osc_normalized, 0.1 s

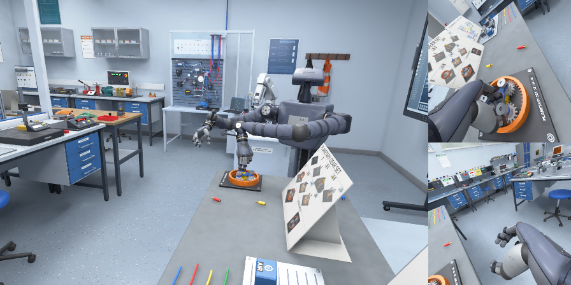R 583 -333 149, 36 68 -64, 88 -47 0, 35, tips 15 22 124, 24 71 125, 6 72 125, -10 40 66, -21 39 60. L 543 -92 64, 0 0 -100, -60 -80 0, 18, tips 15 -30 124, 24 -63 125, 6 -63 124, -10 -42 56, -22 -41 51. Base. Camera 1567 642 562, -71 -65 -28, -68 73 3

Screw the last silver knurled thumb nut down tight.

[0.000, 0.000, 0.000, 0.000, 0.000, 0.000, 0.28, 0.000, 0.000, 0.000, 0.000, 0.000, 0.000, 0.000, 0.000, 0.000, 0.000, 0.000, 0.000, 0.000, 0.000, 0.000, 0.000, 0.000, 0.000, 0.000, 0.000, 0.000, 0.92, 0.000, 0.000, 0.000, 0.000, 0.000, 0.000, 0.000, 0.000, 0.000, 0.000, 0.000, 0.000, 0.000, 0.000, 0.000, 0.000, 0.000, 0.000]
